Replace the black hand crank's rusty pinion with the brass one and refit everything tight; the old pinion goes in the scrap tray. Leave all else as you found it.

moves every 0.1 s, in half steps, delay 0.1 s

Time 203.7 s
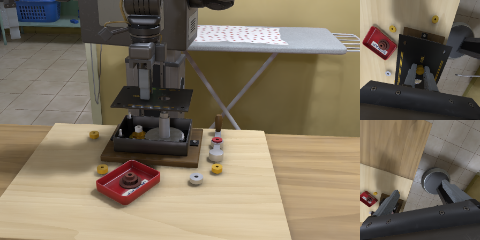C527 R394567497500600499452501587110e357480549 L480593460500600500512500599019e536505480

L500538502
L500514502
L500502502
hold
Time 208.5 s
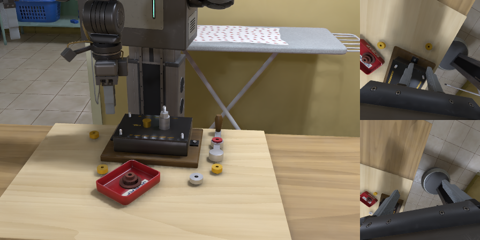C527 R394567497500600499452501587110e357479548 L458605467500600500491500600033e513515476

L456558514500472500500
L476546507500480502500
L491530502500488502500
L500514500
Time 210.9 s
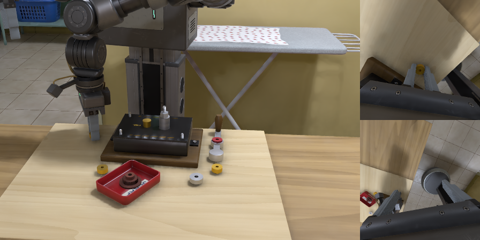C527 R394567497500600499452501587110e357480549 L445625470500600500466500594021e501530474

L504456501e509464506
L510440502500496500500e514450509
L528428504500488500500e534450506
L548426505500478500500e557452503
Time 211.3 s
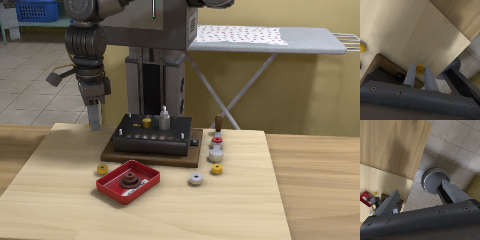C527 R394567497500600499452501587110e357479549 L446617471500600500465500594021e503524475

L568440506500464500500
L580458508500452500500e578464502
L574486509502446499500e567472503
L558508507502450499500e552494498
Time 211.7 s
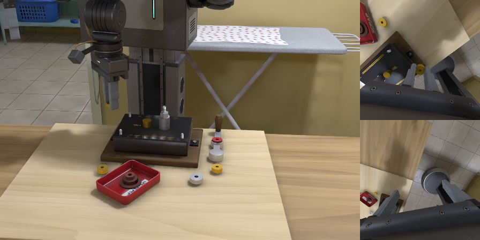C527 R394567497500600499452501587110e357480549 L460604472499600499442501582021e518514476

L536520504500464498500
L514520501500478500500
L504514501500490500500
L500504500500496500500
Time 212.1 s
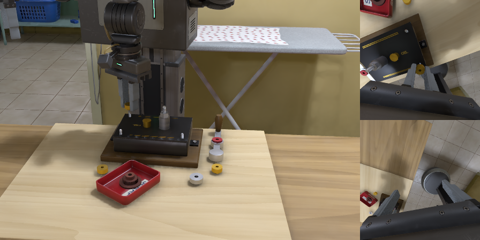C527 R394567497500600499452501587110e357479549 L468607473500600500422500563021e525515475

hold
hold
hold
hold
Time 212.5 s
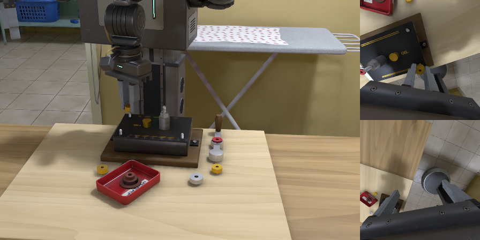C527 R394567497500600499452501587110e357479549 L468608473500600500421500561021e525516475

hold
L500500502
L500502502
L500504500
L500508500
L500510500
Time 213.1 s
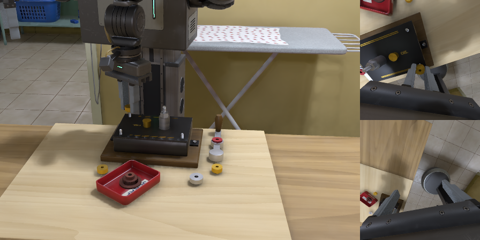C527 R394567497500600499452501587110e357479549 L468608473500600500421500561021e525516475

L500508500
L500508500
L500510500
hold
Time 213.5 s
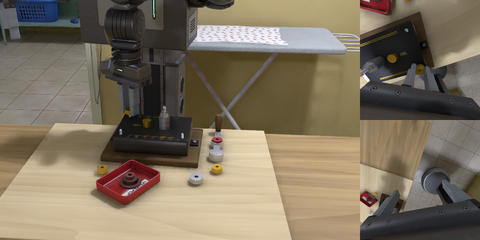C527 R394567497500600499452501587110e357479549 L468610473500600500421500561021e525518474

L500502500
hold
hold
L500502500500550500500
L500502500500598500500e497486505
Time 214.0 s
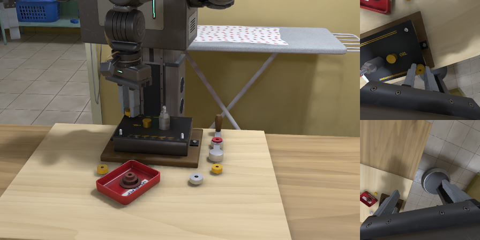C527 R394567497500600499452501587110e357479549 L468611473500600500421500561021e525518474

L500500500500618500500
L500500500500620500500
L500500500500620500500e494482507
L500500500500620500500
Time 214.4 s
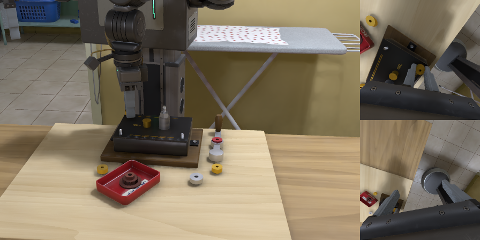C527 R394567497500600499452501587110e357480549 L468611473500600500488500599021e524515475

L500500500500618500500
L498500500500620500500e492482508
L498500500500618500500
L498500500500620500500
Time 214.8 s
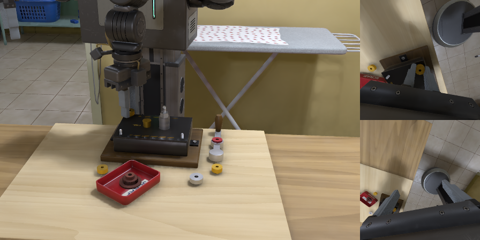C527 R394567497500600499452501587110e357479549 L468611473500600500569500572021e523512477

L498500500500620500500e492482508
L498500500500620500500
L498500500500618500500
L498500500500618500500e489482510
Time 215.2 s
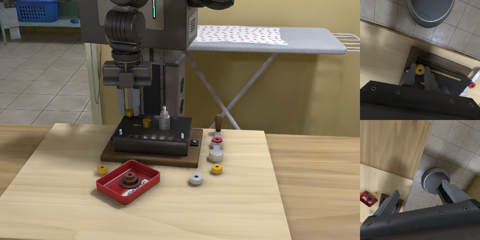C527 R394567497500600499452501587110e357479549 L468611473500600500600500491021e521508478

L498500500500620500500
L498500501500620500500e498500501
L500500502500618500500
L500500502500618500500
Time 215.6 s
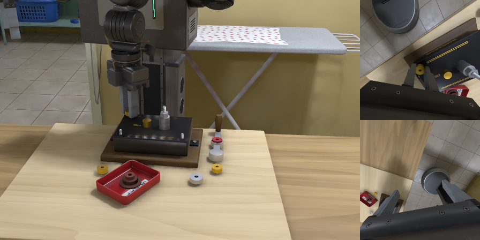C527 R394567497500600499452501587110e357480549 L468611473500600500556500417021e519506480

L500500502500618500500e500504498
L500500502500618500500
L500500502500620500500
L500500502500620500500e499502498
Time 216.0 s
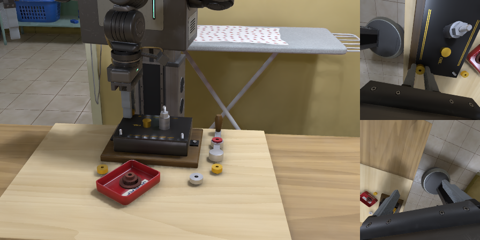C527 R394567497500600499452501587110e357480549 L468611473500600500472500404021e519506480

L500500502500618500500
L500500502500620500500
L500500500500620500500
L500500500500610500510
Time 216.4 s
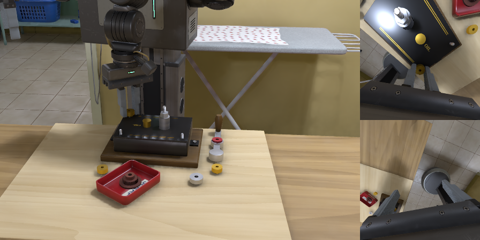C527 R394567497500600499452501587110e357479548 L468611473500600500408500461021e518505480

L500500500500568500509
L500500500500526500500
hold
L500500500500492500500
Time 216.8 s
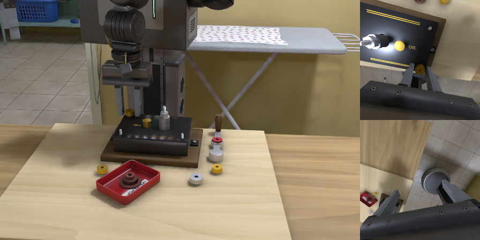C527 R394567497500600499452501587110e357479548 L468611473500600500401500513030e517503481

L500500500500452500500
L500498500500410500500e505508495
L500498498500390500500
L500500500500388500500
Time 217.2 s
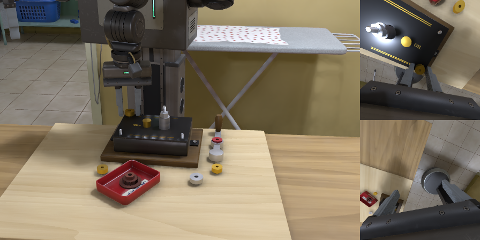C527 R394567497500600499452501587110e357479549 L468611473500600500402500479030e518504480

L500500500500386500500
L500500500500384500500e508514494
L500500500500386500500
L500500500500386500500
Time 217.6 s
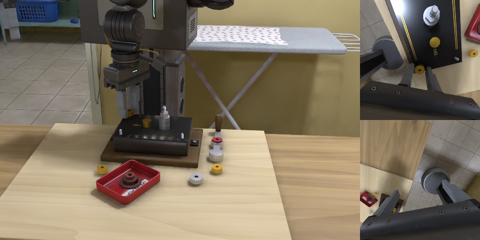C527 R394567497500600499452501587110e357480549 L468611473500600500450500413030e520508478

L500500500500386500500
L500500500500386500500e506514493
L500500500500386500500
L500500500500386500500
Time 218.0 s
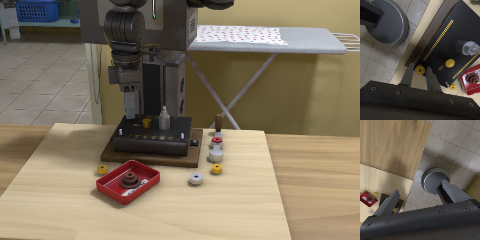C527 R394567497500600499452501587110e357480549 L468611473500600500533500405030e522512477

L502500500500386500500
L500500500500386498500e503512495
L500500500500386498500
L500500502500386500500
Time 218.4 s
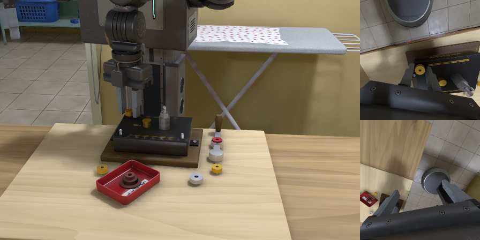C527 R394567497500600499452501587110e357480549 L468611473500600500593500462030e524515475

L500500502500386500500e505512495
L500500500500386500500
L500500500500386500500
L500500500500386500500
